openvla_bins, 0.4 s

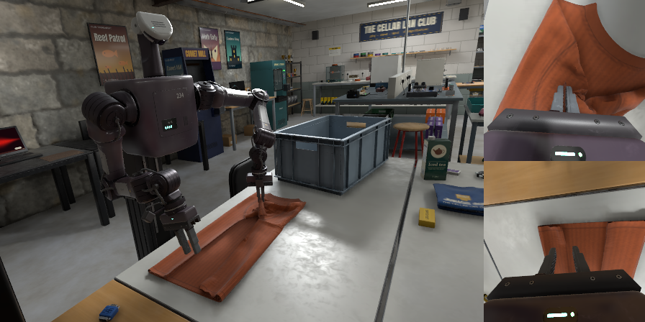R -145 254 829, 34 93 11, -78 21 59, 32. L 86 171 1279, 8 95 30, 99 -5 -11, 5. Base. Camera 589, -8 -95 -30

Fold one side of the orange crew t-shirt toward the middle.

128 128 128 128 128 128 74 139 110 109 129 138 132 14 128 128 128
